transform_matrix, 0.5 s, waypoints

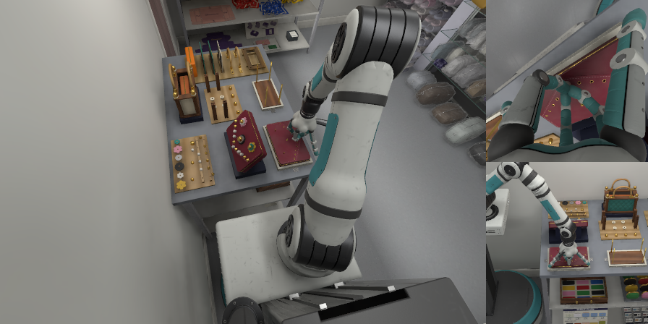R 517 -189 54, 0 0 -100, -5 100 0, 0, tips 0 -6 133, 106 -34 136, 6 5 135, -7 5 134, -108 -35 134. Base. Head -12 60. Camera 7 172 825, 49 -10 -87, -21 -98 0
matrix: -0.999 -0.050 0.003 0.517 -0.050 0.999 -0.004 -0.189 -0.002 -0.004 -1.000 0.054; gripper: 0.000; thumb: 0.000 -0.006 0.133; index: 0.106 -0.034 0.136; middle: 0.006 0.005 0.135; ring: -0.007 0.005 0.134; little: -0.108 -0.035 0.134
base: 0.000 0.000 0.000
head: -0.207 1.048

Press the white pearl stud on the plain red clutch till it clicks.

matrix: -0.999 -0.050 0.002 0.516 -0.050 0.999 -0.004 -0.188 -0.002 -0.005 -1.000 0.036; thumb: 0.000 0.004 0.124; index: 0.106 -0.035 0.135; middle: -0.003 -0.005 0.127; ring: 0.001 -0.003 0.125; little: -0.102 -0.033 0.138
